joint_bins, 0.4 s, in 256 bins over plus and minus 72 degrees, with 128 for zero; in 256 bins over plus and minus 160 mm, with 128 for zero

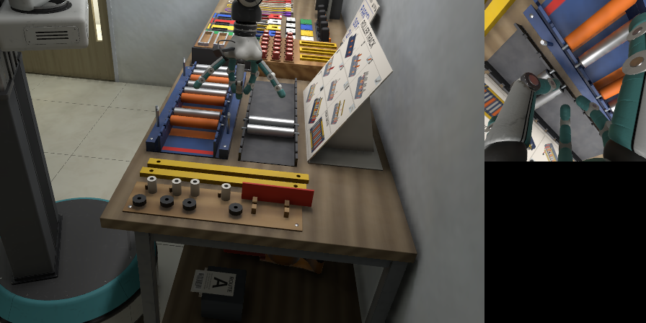R joints 19 37 105 -13 40 -77, 542 -205 913, -6 -14 -99, 36 92 -15, 37, tips 0 -27 146, 112 -36 129, 16 22 146, -15 21 146, -112 -36 129. Torso joints 728. Base. Camera 221 -1242 1425, 26 78 -56, 96 -27 6

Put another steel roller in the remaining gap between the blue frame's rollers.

125 148 98 124 139 132 60 128 128 128 128 128 128 128 128 128 128 128 128 128 128 128 128 128 128 128
